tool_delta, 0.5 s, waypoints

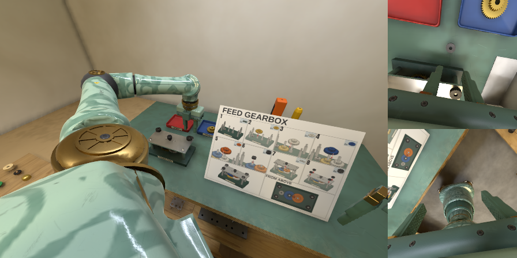R 294 274 41, 0 100 0, 47 0 -88, 110. L -16 418 523, -1 100 1, 90 1 -43, 38. Base. Head 62 39. Camera 523, 0 63 78, 100 0 0

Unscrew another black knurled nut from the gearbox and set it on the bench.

R500500500500500500500 L452516483499500620500 B500500500
